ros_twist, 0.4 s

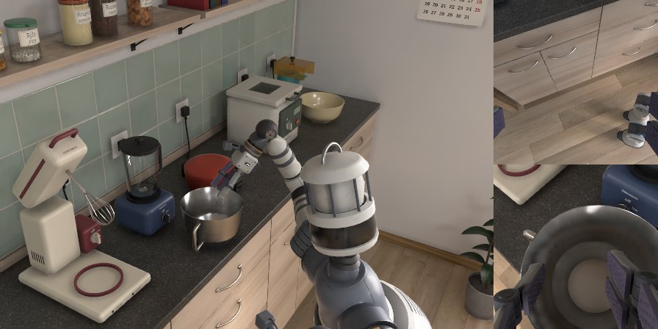R 226 -510 197, 62 4 -78, -5 -99 -9, 58. L 329 242 270, 26 -56 -78, -92 -39 -3, 120. Camera 516 863 1043, -23 -85 -48, -97 25 2

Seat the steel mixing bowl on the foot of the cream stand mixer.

right_twist: {linear: {x: -0.052, y: -0.123, z: -0.032}, angular: {x: 0.11, y: 0.14, z: -0.68}}
right_gripper: {position: 0.048}
left_twist: {linear: {x: 0.000, y: 0.000, z: 0.000}, angular: {x: 0.00, y: 0.00, z: 0.00}}
left_gripper: {position: 0.120}
